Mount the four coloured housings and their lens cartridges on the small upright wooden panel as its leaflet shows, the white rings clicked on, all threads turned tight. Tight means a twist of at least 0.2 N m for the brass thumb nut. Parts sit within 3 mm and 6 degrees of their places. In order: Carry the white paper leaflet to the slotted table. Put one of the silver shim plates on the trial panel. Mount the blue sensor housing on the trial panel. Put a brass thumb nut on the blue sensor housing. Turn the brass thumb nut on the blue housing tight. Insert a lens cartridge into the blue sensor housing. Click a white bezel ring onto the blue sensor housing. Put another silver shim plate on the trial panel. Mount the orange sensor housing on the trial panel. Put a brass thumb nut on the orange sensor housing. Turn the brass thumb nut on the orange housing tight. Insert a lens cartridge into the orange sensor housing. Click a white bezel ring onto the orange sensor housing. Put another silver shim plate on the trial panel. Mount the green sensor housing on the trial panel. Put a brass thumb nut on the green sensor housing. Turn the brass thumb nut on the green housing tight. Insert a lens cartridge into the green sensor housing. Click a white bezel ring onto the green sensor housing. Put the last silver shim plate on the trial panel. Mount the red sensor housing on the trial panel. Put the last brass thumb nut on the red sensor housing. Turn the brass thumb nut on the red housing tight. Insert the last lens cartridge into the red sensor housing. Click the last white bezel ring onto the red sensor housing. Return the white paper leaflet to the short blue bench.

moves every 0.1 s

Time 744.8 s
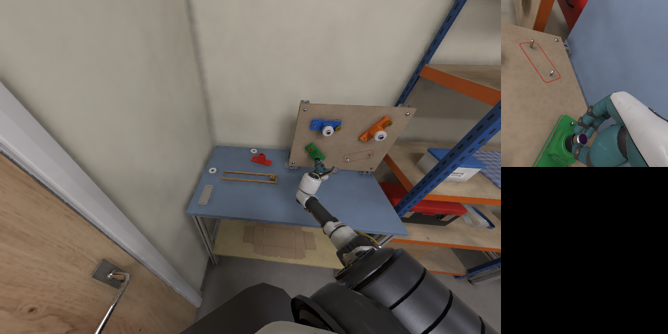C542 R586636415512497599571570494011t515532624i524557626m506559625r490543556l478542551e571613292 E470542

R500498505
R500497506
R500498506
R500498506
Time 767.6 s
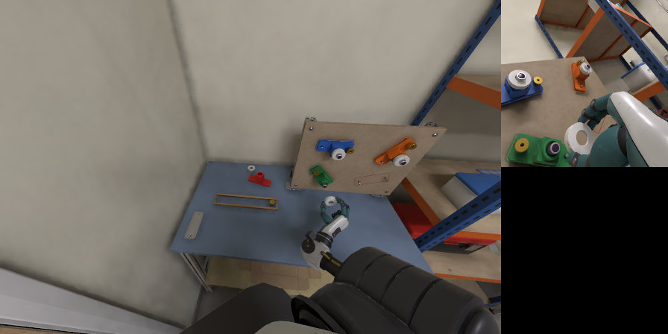C542 R581637355511500599586450491039t515520624i523573625m505573625r490543556l478542550e590609253 E470542

hold
hold
hold
hold
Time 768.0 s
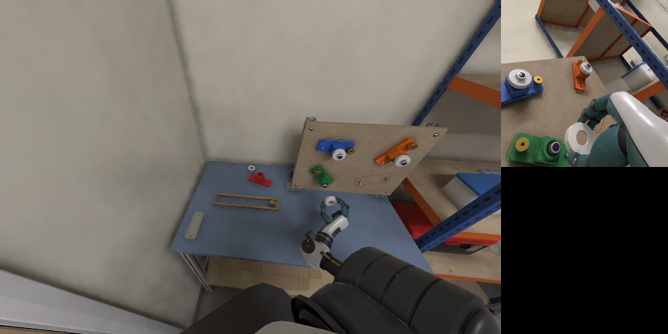C542 R581637355511500599586450491039t515520624i523573625m505573625r490543556l478542550e590609253 E470542

hold
R498498502
R497496511t502536488m501482494
R496495519500500499500
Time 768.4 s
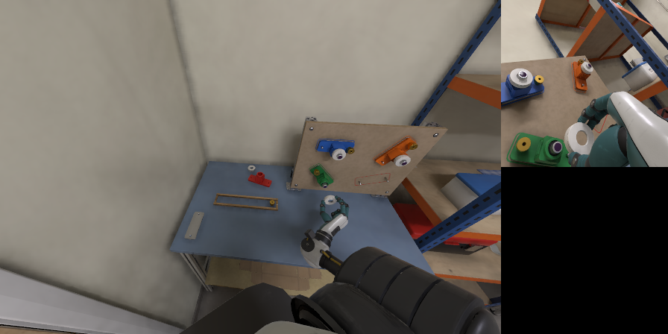C542 R580637357511500599586450491039t515520624i524573625m506573625r490543556l478542550e589609254 E470542

R497495517
hold
R498498502
hold
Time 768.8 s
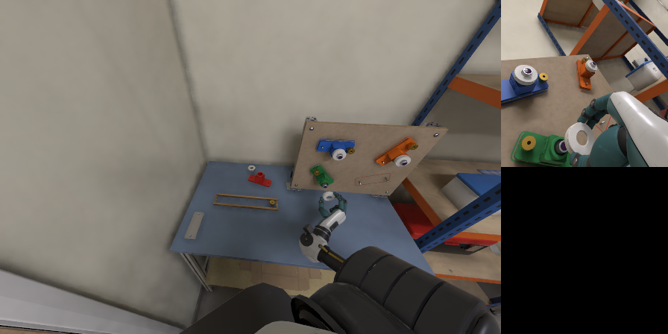C542 R580636360511500599586450491039t514520624i524573625m507574626r490543556l478542550e589610257 E470542

hold
R499499500
Rt505536488
R498500501
hold
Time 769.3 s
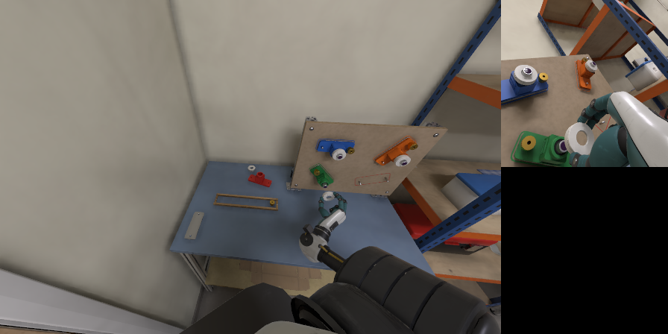C542 R580636360511500599586450491039t514520624i524573625m507574626r490543556l478542550e589610257 E470542

hold
hold
R500499513
R501499525
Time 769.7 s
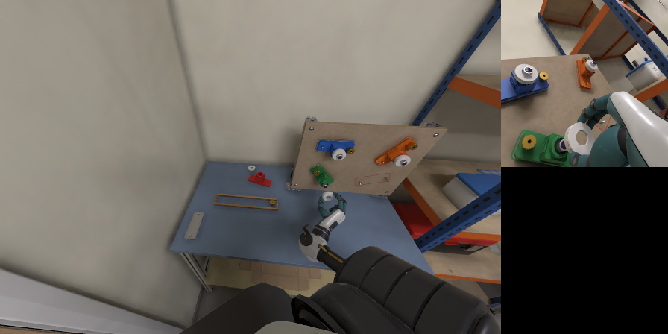C542 R580637361511500599586450491039t514520624i524573625m507574626r490543556l478542550e588611258 E470542

R502498534499500500500
R502499532
R501499520
hold
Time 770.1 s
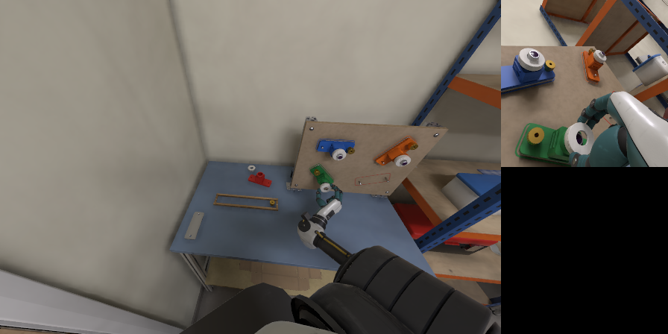C542 R581637373511500599586450491039t514520624i524573625m507574626r490543556l478542550e586612265 E470542

R499498500
hold
hold
hold
Rt505537487i498480494m499481493
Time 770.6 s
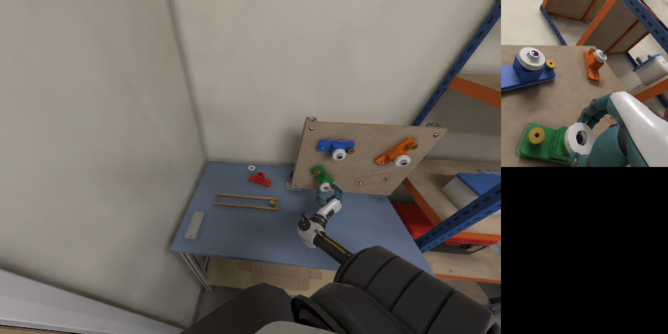C542 R581637373511501599586450491039t514520624i524573625m507574626r490543556l478542550e586612266 E470542

R499499502
R499498503501500500500
R499498504
R499499504
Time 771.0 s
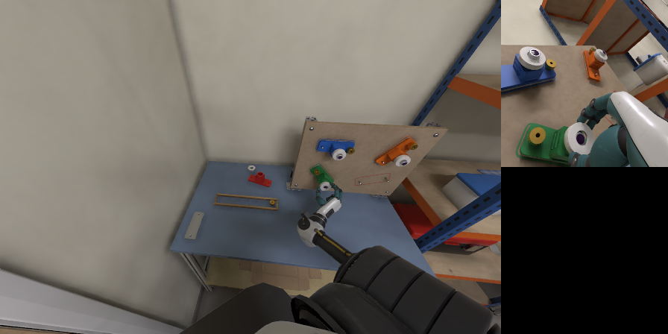C542 R581636374511500599586450491038t515520624i525573625m506573625r490543556l478542550e585612266 E470542

R499499504
R499499505
R499498505
R499498505
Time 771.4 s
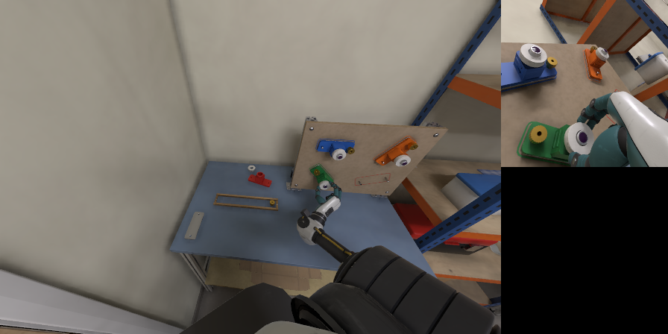C542 R582637376511500599586450491038t515520624i525573625m506573625r490543556l478542550e584613268 E470542

R499498504
R500499504
R500499504
R499498504
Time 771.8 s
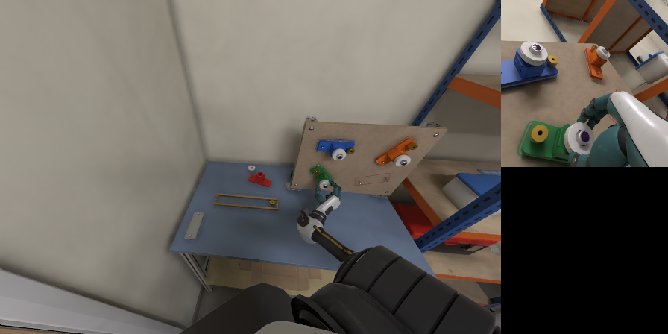C542 R582637378511500599586450491038t515519624i525573625m506573625r490543556l478542550e584613269 E470542

R499498505
R499498507
R500499508
R499499510
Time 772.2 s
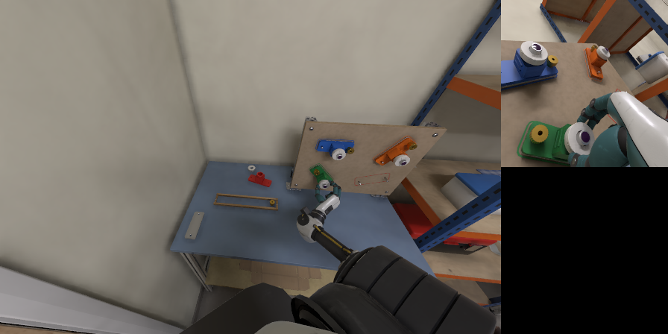C542 R582637379511500599586450490038t516519624i525572625m506572625r490543556l478542550e584613270 E470542

R500499511
R500498512
R500499513
R500499513
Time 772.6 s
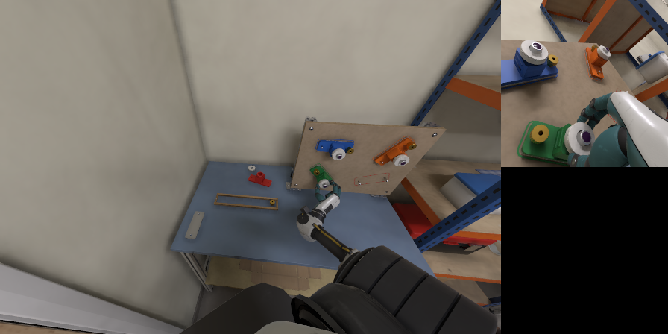C541 R583637380511500599586450490038t516518624i525572624m506572624r490543556l478542550e583614272 E470542

R499500502
hold
R499499503
hold
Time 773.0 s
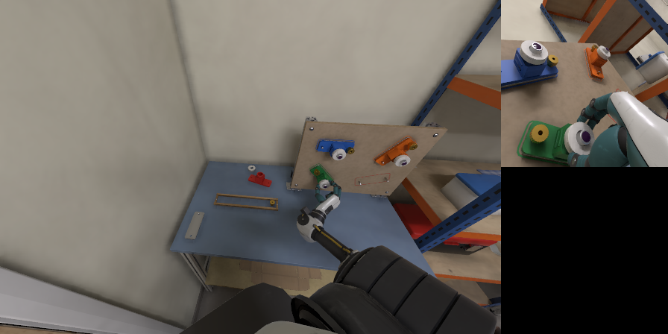C542 R582637379511500599586450490038t516519624i525572625m506572624r490543556l478542550e584613270 E470542

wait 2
R498499504
R498499502
R498499500
R498499498
R498499497
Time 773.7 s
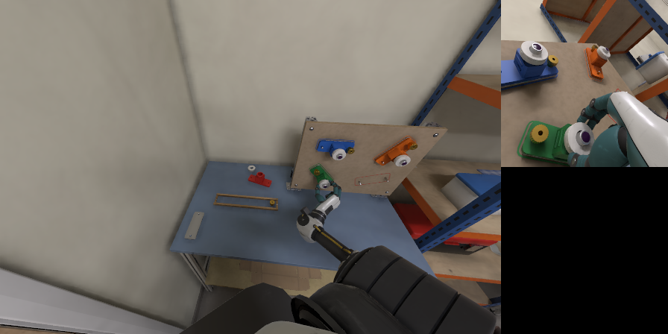C542 R582637378511500599586450490038t516519624i525572625m506572625r490543556l478542550e584613269 E470542

R498499497
hold
hold
R499498499t503538487i497481495m499481493
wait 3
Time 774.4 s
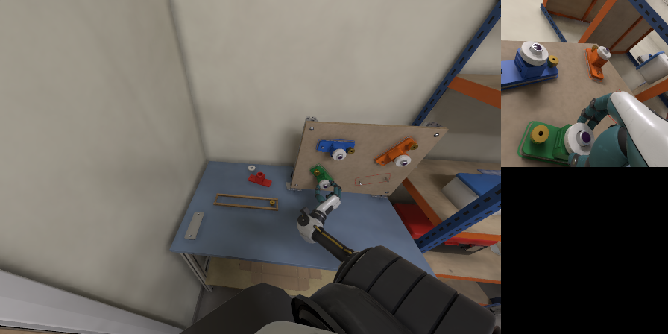C542 R582636378511500599586450490038t515519624i524572625m505572625r490543556l478542550e584613269 E470542

R499498500
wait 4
Rt501521495i499491498m500490497
Rt500501500i500500501m500499500
Rt500498500i500502500m500502500
Rt500497500i500504500m500504500
R499499500t500491500i500511500m500511500r500499502l500499501
Rt500488499i500512500m501512500r500496504l501498505
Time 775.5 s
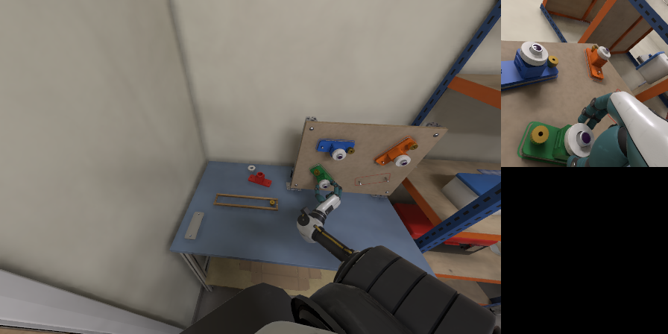C542 R582636378511500599586450491049t515513624i524578625m505578625r490543556l478541551e584613269 E470542

Rt500493500i500507500m501508500r500499505l500499504
Rt500499500r500499503l501498504
R498499497r500501504l500499504
R497499492l501499504
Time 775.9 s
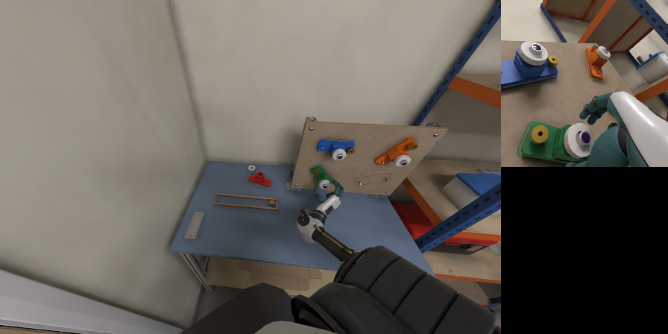C542 R582636377511500599586450491063t515507624i524585625m506585625r490541562l478539556e584613269 E470542

R496499484r500501503
R496499477t500501500r500500502
R496499473l500500501
R496499470r500499501
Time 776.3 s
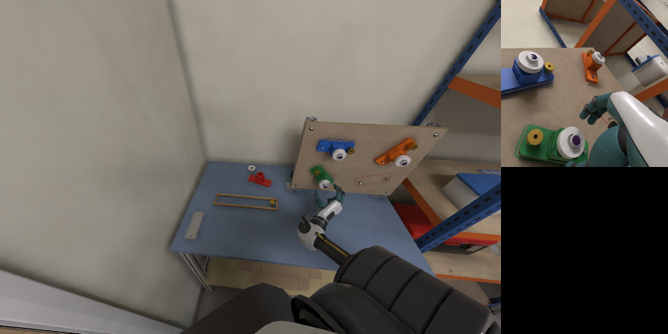C542 R581637369511500599586450491062t515508624i524585625m506585625r490541565l479539559e587612263 E470542

R496499476r500499501
R497499486
hold
hold
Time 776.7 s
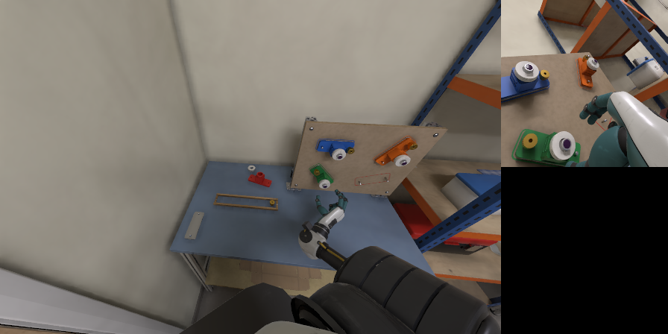C542 R580637363511500599586450491062t515508624i524585625m506585625r490540566l479539560e588611259 E470542

hold
hold
R499498500
hold
hold
R498498501
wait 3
Ri499502500m500499500
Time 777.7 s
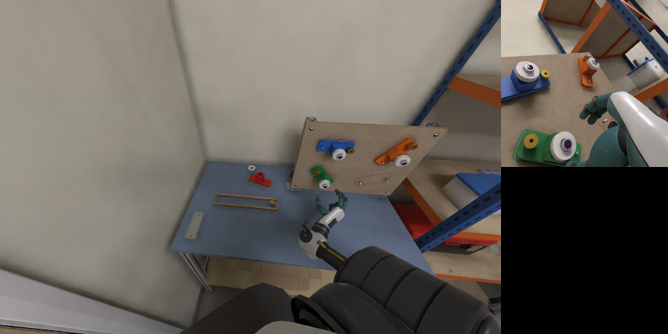C542 R580636363511500599586450491062t515508624i524585625m506585625r490540566l479539560e588611259 E470542

R499499500t500495501i497507501m499489498
Rt500488501i495514501m499467480
Rt500483499i494515499m500462461
Rt500486497i494512497m501474457
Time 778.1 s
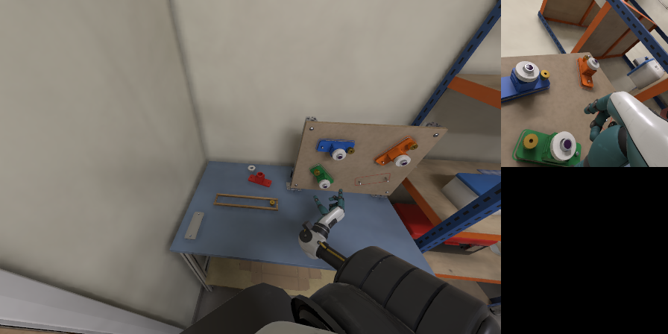C542 R580636363511500599586450491066t515493625i518601626m505548595r490540566l479539560e588611259 E470542

Rm501491472
Rm501499489
Rm500500496
hold
Rt501504502i500498501
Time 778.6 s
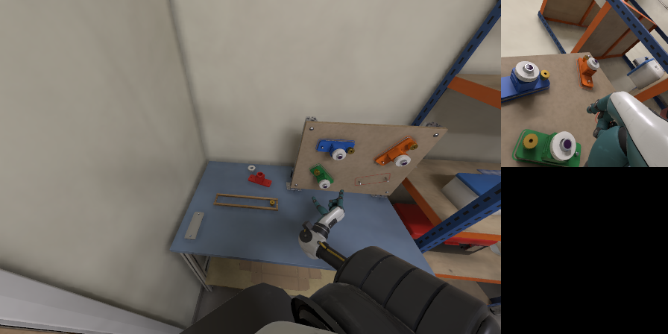C542 R580636363511500599586450491071t515488623i515603624m506544575r490540566l479539560e588611259 E470542

R498498493499499497500t501516501i500488501
R497498483498497494500t501517498
R494498477497494491500t500512497i500489496
R490498478497490487500t500508492i500490488
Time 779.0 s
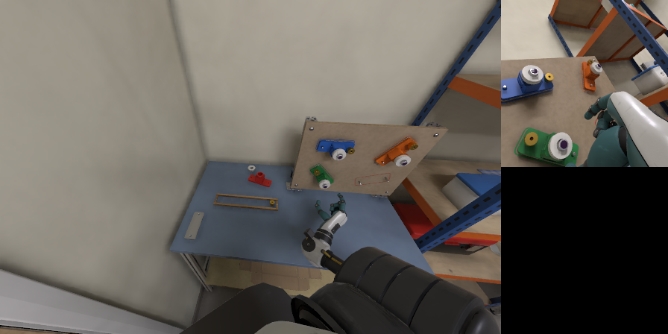C542 R579636357506502600582443497045t515506621i515588623m506544575r490540566l479539560e590609254 E470542

R480497483497488486500t500503494i500495492
R470497487497486486500t500503494i500497492
R458497492498485488500t500503497i500499500
R449498497498485489500t500508498i501493499m500500498r500500499l500501499
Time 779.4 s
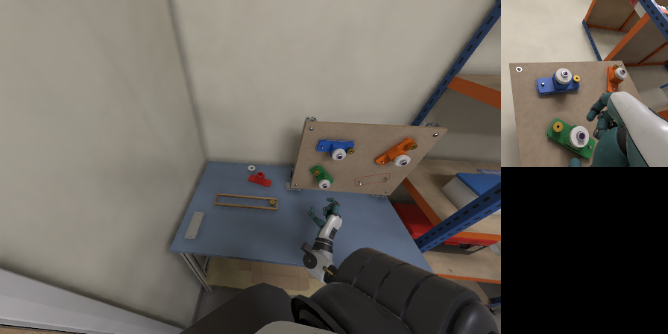C542 R566636352488506599569429513037t516511615i515582615m506544575r490540566l479539560e590608246 E470542

R445497501498485490500t500502496i500499498m500500499r500500501l500501500
R445497504497484490500t500505499i500495498m500500499r500500499l500500499
R449498506496483490500t500509499i500491498m500500497r500500497l501500497
R454499507496483489500t500498500i500502500m500500501r500500501l501500500
